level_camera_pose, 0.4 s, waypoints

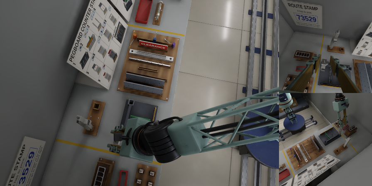R -94 854 96, -47 88 11, 21 0 98, 42. Camera 1096, 0 95 32, 100 0 0
R476713274453588511521500598042

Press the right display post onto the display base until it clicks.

R470703276453588510522500598042
